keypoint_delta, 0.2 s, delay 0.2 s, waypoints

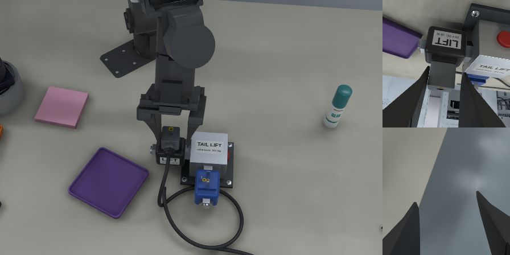R -390 618 86, 38 92 -6, 47 -25 -85, 75. L -10 665 429, -4 79 -61, 100 -2 -9, 42. Camera 739, 2 83 56, 100 -3 0

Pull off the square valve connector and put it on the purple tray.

L496500500472501502520499498
